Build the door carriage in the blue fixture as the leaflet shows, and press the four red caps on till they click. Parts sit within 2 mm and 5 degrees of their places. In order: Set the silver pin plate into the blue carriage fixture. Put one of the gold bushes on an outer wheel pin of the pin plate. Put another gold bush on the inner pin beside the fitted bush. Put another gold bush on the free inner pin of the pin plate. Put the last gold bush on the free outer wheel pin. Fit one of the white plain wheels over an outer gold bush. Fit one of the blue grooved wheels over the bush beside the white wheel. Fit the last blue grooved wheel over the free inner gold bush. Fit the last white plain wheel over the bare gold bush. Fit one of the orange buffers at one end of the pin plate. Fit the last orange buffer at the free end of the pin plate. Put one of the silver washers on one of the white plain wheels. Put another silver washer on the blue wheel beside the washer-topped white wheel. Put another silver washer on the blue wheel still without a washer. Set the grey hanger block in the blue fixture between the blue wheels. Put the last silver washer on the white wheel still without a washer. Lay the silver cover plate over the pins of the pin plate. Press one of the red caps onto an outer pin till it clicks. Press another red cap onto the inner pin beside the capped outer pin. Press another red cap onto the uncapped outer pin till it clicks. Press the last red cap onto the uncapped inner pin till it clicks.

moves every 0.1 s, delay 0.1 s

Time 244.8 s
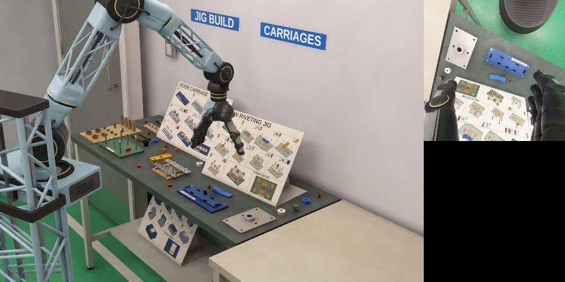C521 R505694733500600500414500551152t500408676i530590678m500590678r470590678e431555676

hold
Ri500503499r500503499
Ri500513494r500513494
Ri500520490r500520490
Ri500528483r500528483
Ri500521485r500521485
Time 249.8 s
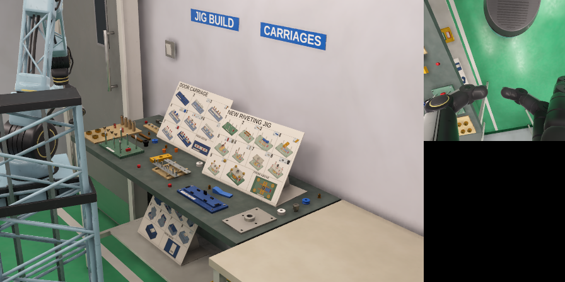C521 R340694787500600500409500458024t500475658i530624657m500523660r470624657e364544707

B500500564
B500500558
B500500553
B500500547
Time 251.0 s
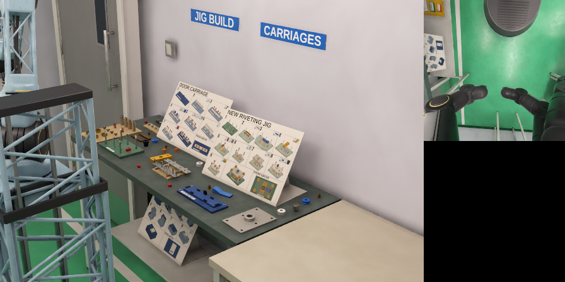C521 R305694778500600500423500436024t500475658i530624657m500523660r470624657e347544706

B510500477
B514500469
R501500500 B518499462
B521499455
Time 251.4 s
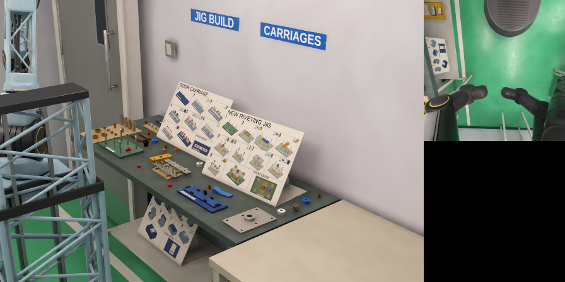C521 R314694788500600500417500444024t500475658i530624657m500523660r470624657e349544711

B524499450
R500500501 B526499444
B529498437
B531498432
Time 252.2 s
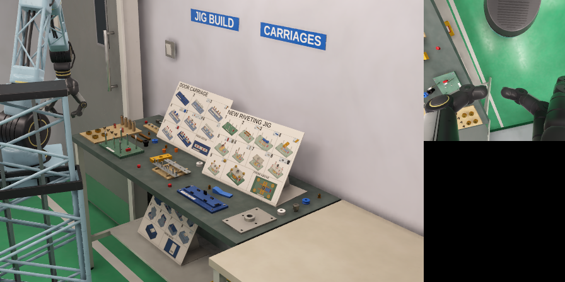C521 R358694818500600500402500480024t500475658i530624657m500523660r470624657e360544733

R501500500 B538497420
B538497420
B538497420
B537497421
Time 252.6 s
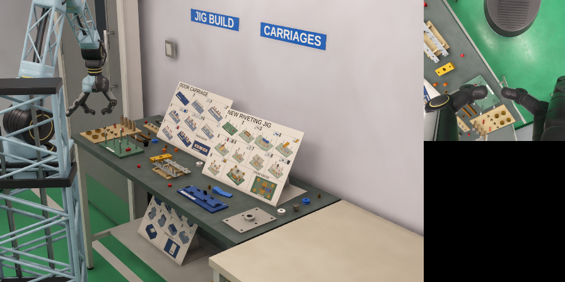C521 R389694827500600500400500503024t500475658i530624657m500523660r470624657e370544744

B536497423
B535497426
B534497430
B532498434
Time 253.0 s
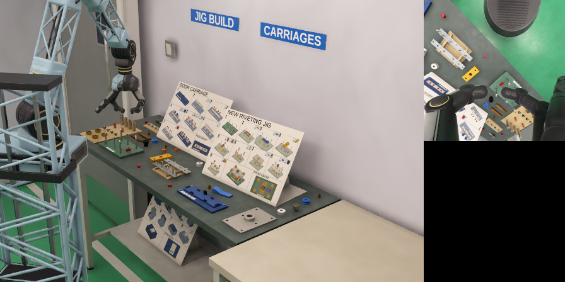C521 R418694829500600500403500525024t500475658i530624657m500523660r470624657e382544752

B529498440
B526498444
B523498450
B521498457
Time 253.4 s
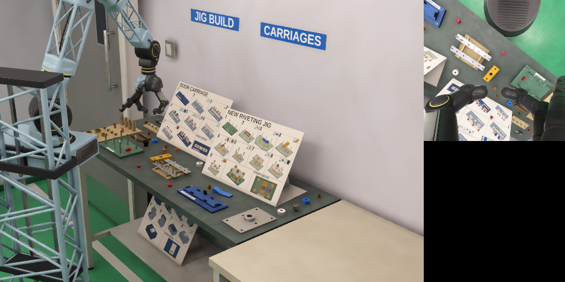C521 R437694826500600500408500539024t500475658i530624657m500523660r470624657e392544756

R499500500 B517499464
B514499471
R499499500 B510499478
B507499485
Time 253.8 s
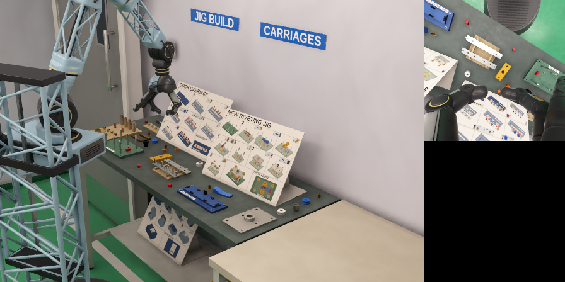C521 R450694824500600500412500547024t500475658i530624657m500523660r470624657e398544757

R499500501 B503499492
B500499489
B499499478
B500499461
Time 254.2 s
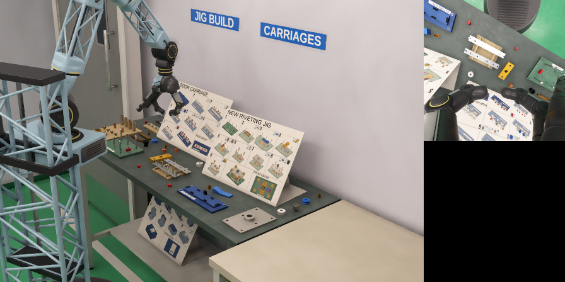C521 R454694820500600500414500551024t500475658i530624657m500523660r470624657e399544756

R502500499 B500499448
B500499439
B500499434
R500500499 B500499433
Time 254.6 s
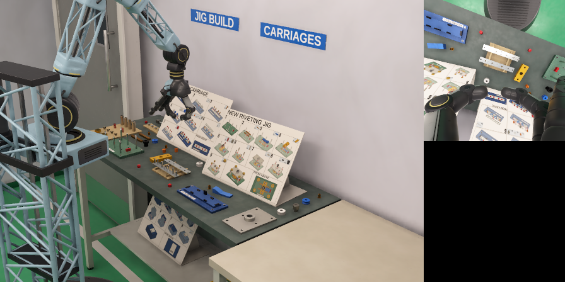C521 R469694800500600500425500566024t500475658i530624657m500523660r470624657e404544748

B499499436
B499499443
B499499454
R500500501 B500499469
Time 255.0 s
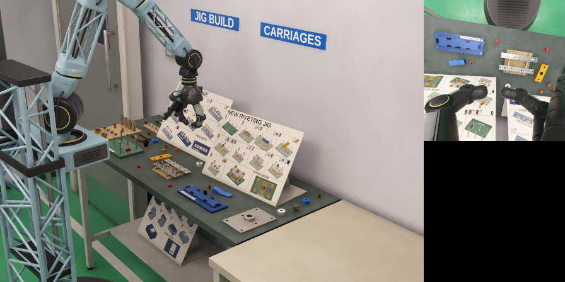C521 R478694782500600500435500576024t500475658i530624657m500523660r470624657e407544739

B500499485
R499499502
hold
hold
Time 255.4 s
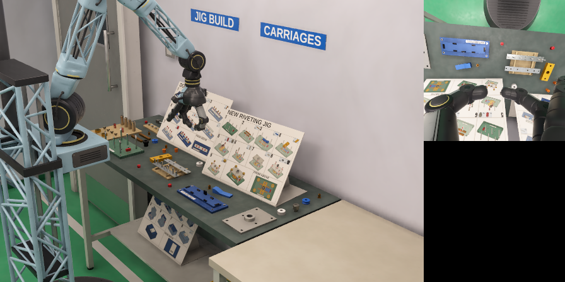C521 R480694779500600500437500577024t500475658i530624657m500523660r470624657e407544738

hold
R497502503500505500500 B500500500
R492505507500511500500
R485514512500521500500
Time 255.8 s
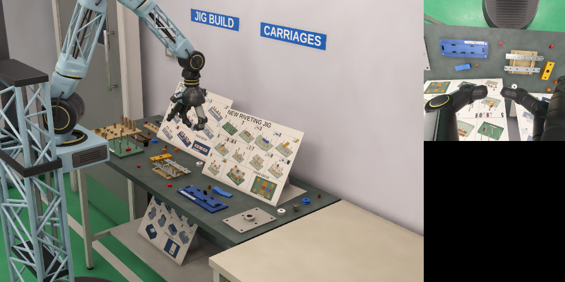C521 R478696781500600500446500584024t500475658i530624657m500523660r470624657e407544739

R479522516500530500500
R475526519500534500500
R475527520500535500500
R475527520501535500500
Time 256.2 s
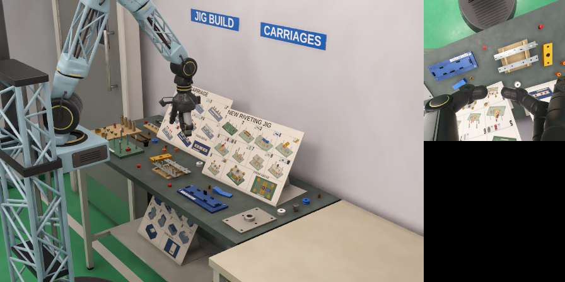C521 R467707789500600500493500600024t500475658i530624657m500523660r470624657e409545746

R475527519501535500500
R475527519500535500500
R474527520500535500500
R475528520500534500500
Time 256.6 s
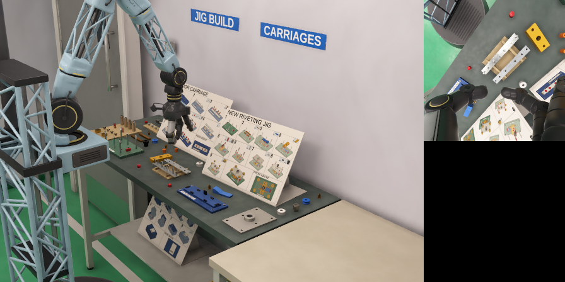C521 R458717796500600500537500593024t500475658i530624657m500523660r470624657e412548758

R476527519501533500500
R477528518501532500500
R480530515500527500500
R485530512500521500500
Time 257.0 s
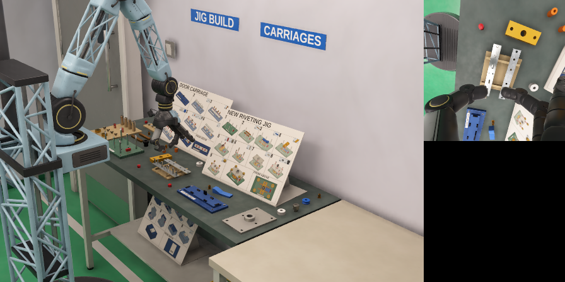C521 R449729804500600500574500567024t500475658i530624657m500523660r470624657e415553773

R492524507501512500500
R497517502
R499508499
R500503500
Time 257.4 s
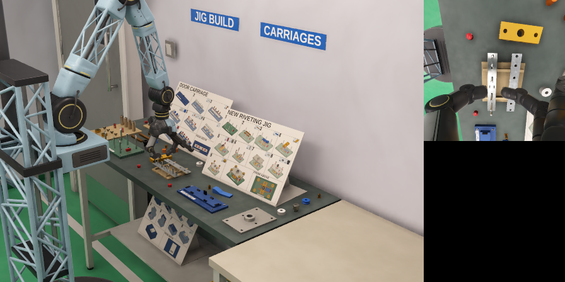C521 R447737806500600500581500559024t500475658i530624657m500523660r470624658e418558779

hold
hold
R499505500500502500500
R498510500500504500500
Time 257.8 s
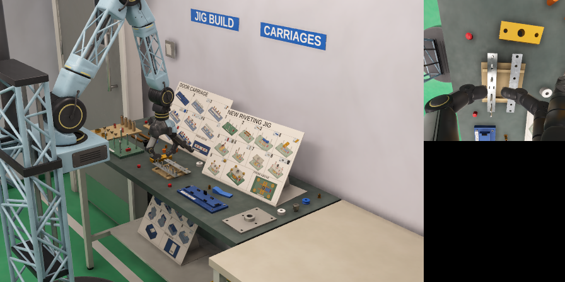C521 R446737806500600500581500558024t500475658i530624657m500523660r470624657e419558780

R498515500
R499516500500502500500
R500515500
R500514500
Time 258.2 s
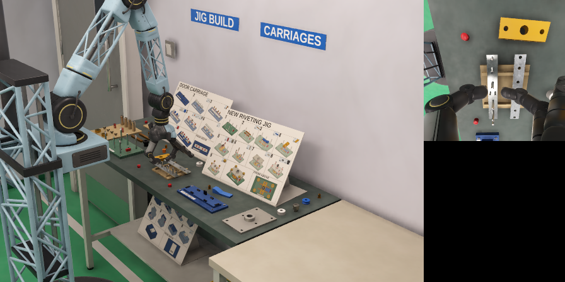C521 R446744806500600500584500555024t500475658i530624657m500523660r470624658e423563784

R500510500
R500507500
hold
hold
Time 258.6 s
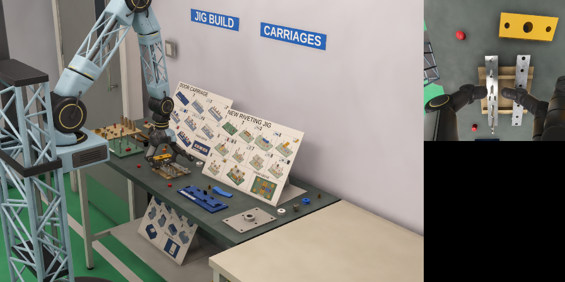C521 R446747806500600500583500555024t500475658i530624657m500523660r470624657e425565787

hold
Rt500501500m500498500
Rt500504500m500495500
Rt500505500
Rm500495500
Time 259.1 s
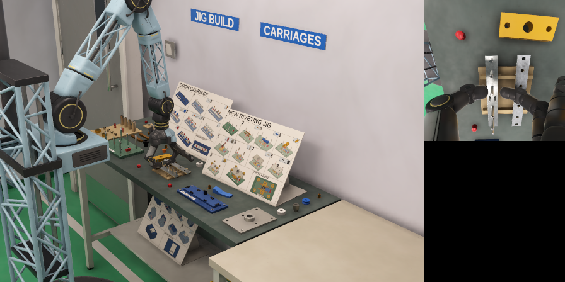C521 R446747806500600500583500555017t500479658i530624657m500519660r470624658e425565786

Rt500504500m500495500
Rt500503500m500495500
Rt500504500m500495500
Rt500504499m500495500
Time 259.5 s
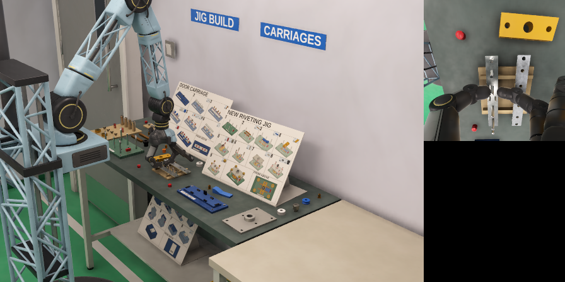C521 R446747806500600500583500555007t500482658i530624657m500513660r470624658e425565786

Rt500504499m500495500
Rt500504499m500495500
Rt500499500m500499500
Rt500503498i500499501m500493496r500499501
Rt500508495i500495504m500486491r500495504
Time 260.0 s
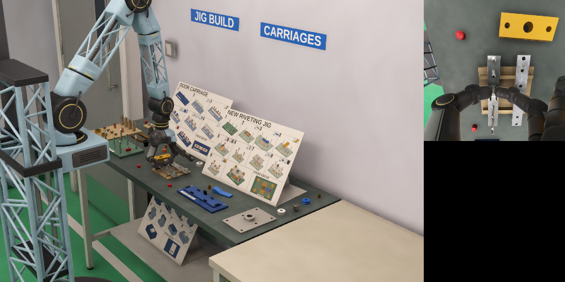C521 R446747806500600500583500555002t500484658i530624658m500509660r470624658e425565786

Rt500512492i500491507m500481487r500491507
Rt500512493i500492507r500492507
Rt500513493i500492506m500481488r500492506
Ri500492506m500480487r500492506
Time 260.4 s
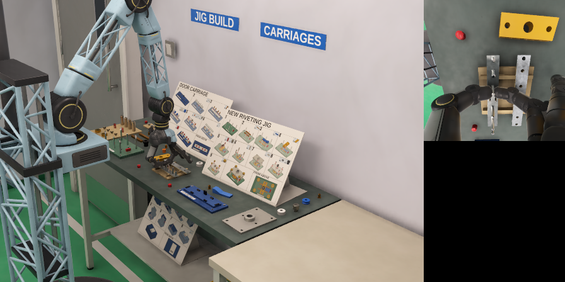C521 R446747806500600500583500555000t500485657i530613666m500508659r470613666e425565787

Rt500513492i500492505r500492505
Ri500492505r500492505
hold
Ri500493504r500493504
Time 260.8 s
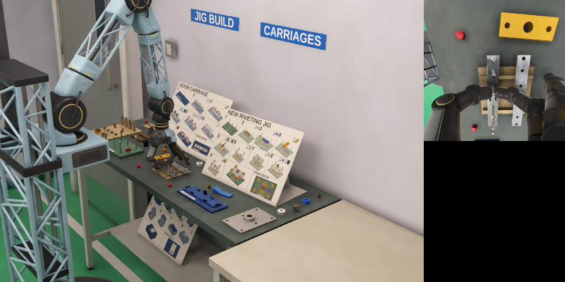C521 R446747806500600500583500555000t500486657i530605671m500508659r470605671e425565786

hold
hold
Rt500507496i500500499m500489494r500500499
Rt500499500i500503498m500499500r500503498
Rm500501500
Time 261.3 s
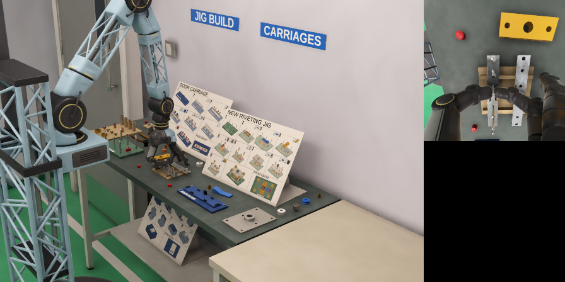C521 R446747806500600500583500555000t500485657i530601673m500508660r470601673e425565786

Rt500499500
Rt500499499i500501500m500501499r500501500
hold
Rt500495500i500501500m500505500r500501500
Rt500491500i500510493m500512500r500510493
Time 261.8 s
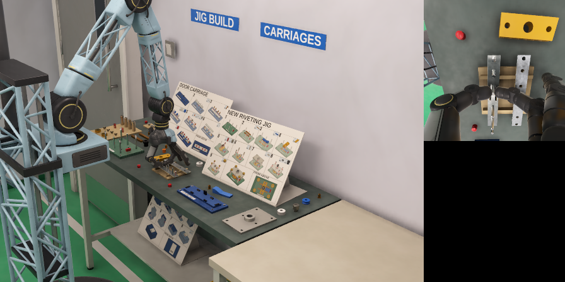C521 R446747806500600500583500555004t500483657i530604672m500510659r470604672e425565786

Rt500490500i500513491m500512500r500513491
Rt500494500i500513491r500513491
Rt500499501i500512491r500512491
Rm500501501
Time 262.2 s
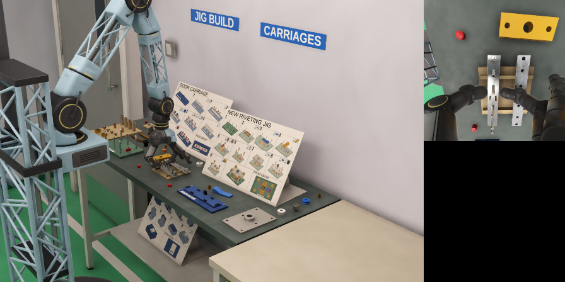C521 R446747806500600500583500555024t500474657i530618663m500522659r470618663e425565786

Ri500505496r500505496
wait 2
Ri500502498r500502498
R500501500
hold
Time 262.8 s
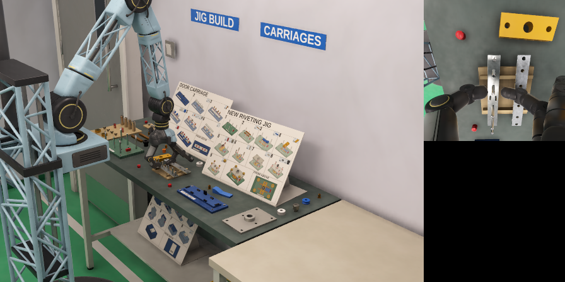C521 R446747806500600500583500555024t500475658i530623659m500523660r470623659e425565787

R500501500i500503497r500503497
R500501500
hold
hold
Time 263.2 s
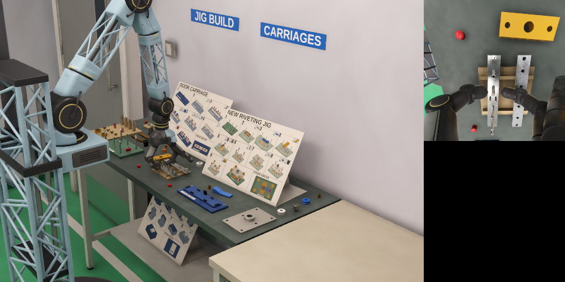C521 R446748806500600500583500555024t500475658i530622659m500523660r470622659e426566787

hold
Rt500504500i500502498m500496500r500502498
Rt500505500m500495500
Rm500495500
Rt500504500m500495500
Rt500503500m500495500
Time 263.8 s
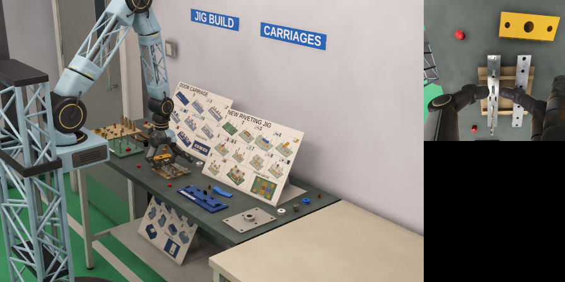C521 R446748806500600500583500555014t500480658i530621660m500517660r470621660e426566787

Rt500503500m500495500
Rt500504499m500495499
Rt500504499m500495499
Rt500504500m500495500
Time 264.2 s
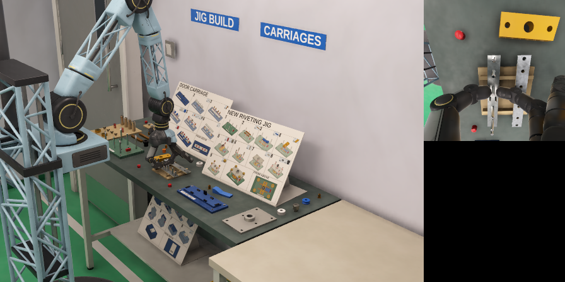C521 R446748806500600500583500555006t500483658i530621660m500512660r470621660e426566787

Rt500504500m500495500
Rt500501498m500497498
Rt500505496i500500499m500491494r500500499
Rt500510493i500496503m500484489r500496503
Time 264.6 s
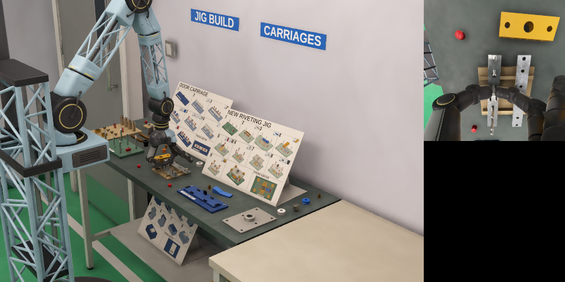C521 R446748806500600500583500555000t500485657i530621661m500508659r470621661e426566787

Rt500511493i500493505m500483488r500493505
Rt500508496i500493505m500489494r500493505
Rt500504499i500495503m500494498r500495503
Rt500506498m500491496
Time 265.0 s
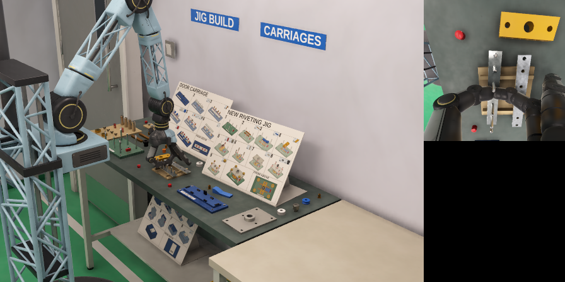C521 R446748806500600500583500555000t500488657i530605672m500505658r470605672e426566787

Rt500508496i500502499m500488493r500502499
Rt500510495m500485491
Rt500512493m500483489
Rt500513493m500481488
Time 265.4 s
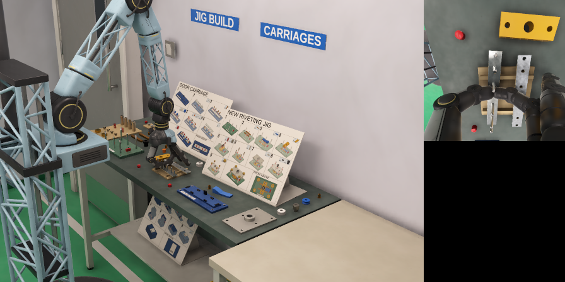C521 R446748806500600500583500555000t500488657i530607671m500505658r470607671e426566787

Rt500511493i500499500m500483488r500499500
Rt500507495i500495503m500488492r500495503
Rt500503497i500493504m500494496r500493504
Rt500499500m500500499
Rt500498500i500507496m500502500r500507496
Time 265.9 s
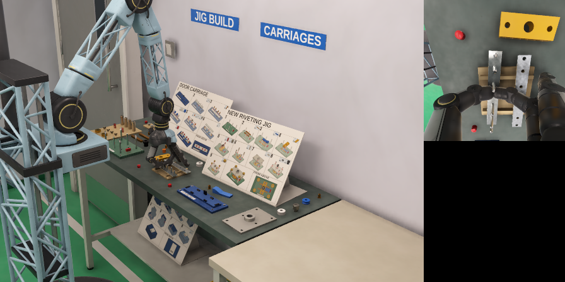C521 R446748806500600500583500555000t500487657i530597677m500506658r470597677e426566787

Ri500514492r500514492
Ri500515490r500515490
Rt500502498i500512492m500496498r500512492
Rt500508496m500488493
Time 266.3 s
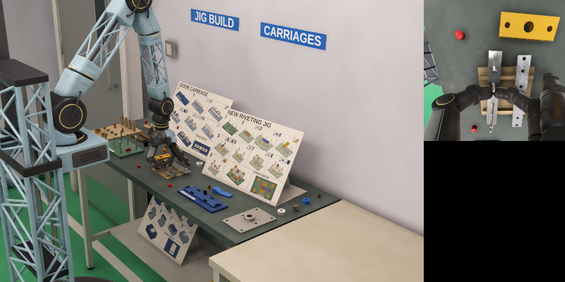C521 R446748806500600500583500555000t500486657i530607671m500508659r470607671e426566787

Rt500506496i500509493m500491494r500509493
Rt500497499i500508493m500503499r500508493
Rt500487501i500509492m500516502r500509492
Rt500485502i500508494m500520503r500508494
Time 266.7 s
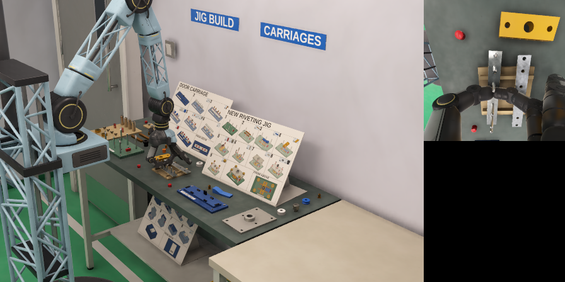C521 R446748806500600500583500555000t500486655i530614666m500507657r470614666e426566787

Rm500515503
Rt500494501
Rt500499501i500505495r500505495
Ri500504496m500499500r500504496
